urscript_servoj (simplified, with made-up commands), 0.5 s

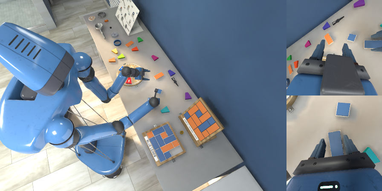R joints -38 40 63 26 -82 129, 538 259 863, 0 54 -84, 100 -1 0, 59. L joints 26 4 142 0 -94 -40, 482 408 1013, 71 34 -62, -3 -86 -50, 59. Torso joints 607. Base. Camera 514 -481 2178, -4 51 -86, 100 5 -2
right: servoj([-0.6577, 0.6903, 1.1060, 0.4475, -1.4316, 2.2554])
right: rq_move(95)
left: servoj([0.4480, 0.0654, 2.4739, 0.0034, -1.6413, -0.6991])
left: rq_move(95)
set_torso([0.607])
set_base([0.000, 0.000, 0.0000])

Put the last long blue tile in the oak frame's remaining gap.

right: servoj([-0.6523, 0.6829, 1.0593, 0.4534, -1.3854, 2.2275])
set_base([0.000, 0.000, 0.0003])
